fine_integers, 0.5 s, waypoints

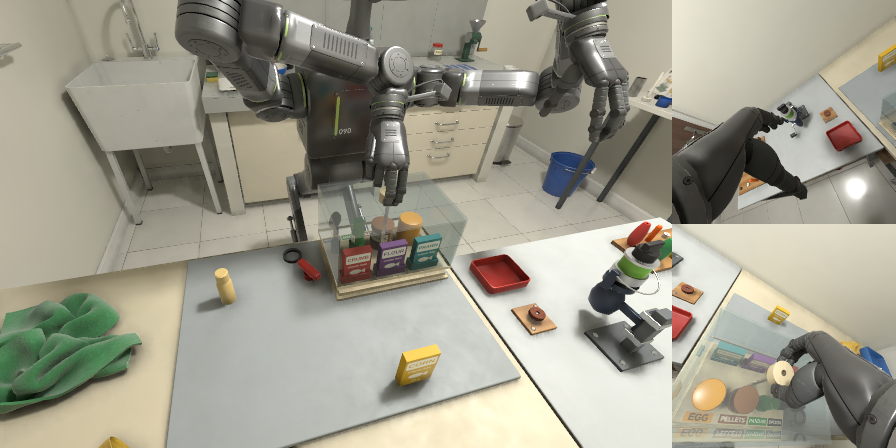R 422 -58 198, -1 0 -100, 95 -30 -1, 31, tips 15 23 124, 23 69 125, 5 69 125, -10 43 56, -22 41 51. L 465 275 326, 0 0 -100, -100 0 0, 96, tips 15 12 123, 21 -106 124, 4 -106 125, -13 -107 122, -28 -104 102. Base. Camera 886 -328 550, -73 25 -64, 31 95 2
42202,-5805,19822,-25320,-18500,58,3050,1477,2347,12431,2342,6891,12532,526,6902,12515,-988,4321,5579,-2158,4132,5100,46546,27481,32579,22210,-22197,35,9600,1509,1201,12308,2108,-10566,12424,400,-10619,12530,-1253,-10691,12154,-2812,-10437,10222,0,0,0

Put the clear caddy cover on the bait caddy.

42174,-5854,18538,-25384,-18545,110,1665,1899,6248,10786,2089,4734,11786,526,4949,11670,-1039,4181,5627,-2087,4047,5180,46512,27439,32601,22201,-22194,-22,9600,1509,1202,12308,2108,-10566,12424,399,-10619,12530,-1253,-10691,12154,-2812,-10437,10222,-35,5,-3
